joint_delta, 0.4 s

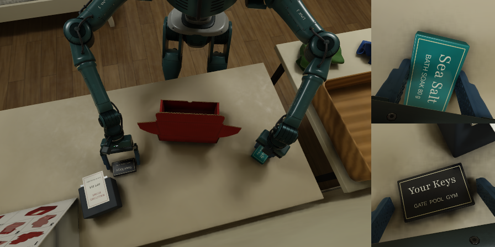R joints 79 36 -112 64 -107 25 -149, 670 -254 21, 60 15 -79, 25 -97 0, 110. L joints 81 39 -109 61 -84 66 -12, 561 323 12, 0 0 -100, 57 82 0, 57. Torso joints 392. Base. Camera 832 0 896, -38 -2 -92, -8 100 1

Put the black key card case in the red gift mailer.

R491483504467525495471500 L498498500496501500498491 B500500500
